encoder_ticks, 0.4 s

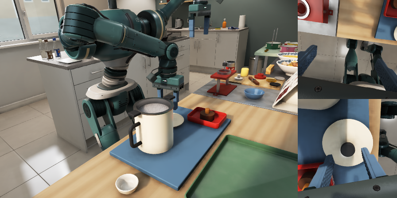R joints 103 23 -114 108 -84 69 -21, 398 -62 90, -1 0 -100, -98 -21 1, 52. L joints -21 129 45 119 130 -87 50, 341 239 327, 0 0 -100, 0 -100 0, 110. Torso joints 426. Base. Camera 857 -612 424, -66 64 -39, 71 70 -6
3215,2312,749,3277,1093,2829,1810,52,1812,3520,2558,3401,3529,1064,2619,110,426,0,0,2048

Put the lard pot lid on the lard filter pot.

3180,2300,729,3264,1055,2803,1822,48,1812,3520,2558,3401,3530,1063,2619,110,426,0,0,2048
